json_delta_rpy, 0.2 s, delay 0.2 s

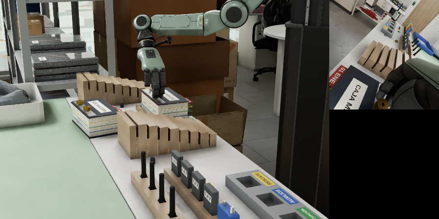R 350 -476 111, 0 0 -100, 74 67 0, 14, tips 19 39 148, 31 72 149, 8 73 150, -13 52 68. Base. Camera 1785 357 583, -83 -46 -31, -48 87 -1

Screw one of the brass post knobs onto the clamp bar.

{"arm": {"position": {"x": 0.3, "y": 0.6, "z": -0.1}, "rotation": {"roll": 0.0, "pitch": 0.0, "yaw": -6.2}, "grip": 0.00}}
